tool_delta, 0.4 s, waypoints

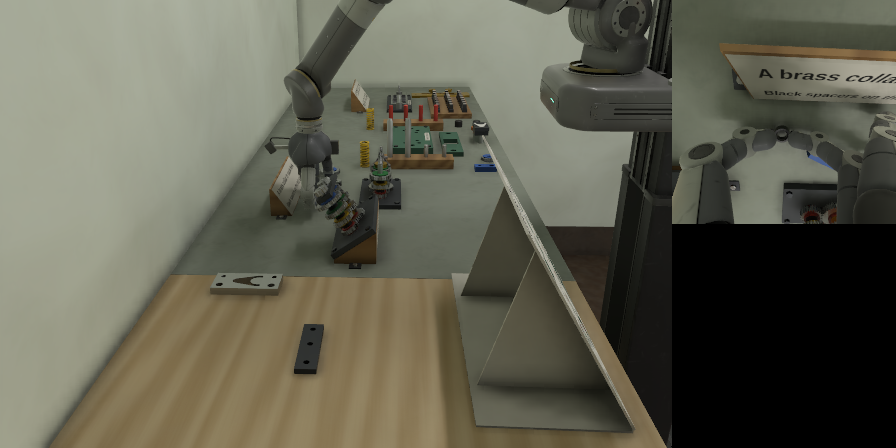R -69 535 1421, 0 100 0, 10 0 100, 13, tips 0 -21 158, 30 118 163, 0 15 160, -30 119 162. Base. Camera 552, -1 38 92, 100 3 0

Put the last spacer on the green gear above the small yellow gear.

R482506432500500510487t500507497i500493504m500490495r500488508 B500500500
